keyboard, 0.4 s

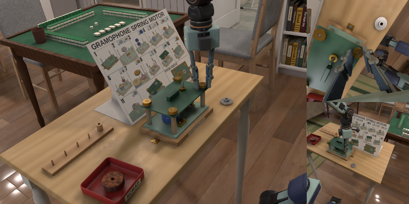R 112 489 884, 1 100 0, 100 -1 9, 25. Camera 611, -5 53 85, 100 10 0

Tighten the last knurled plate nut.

> i1 e52 x8
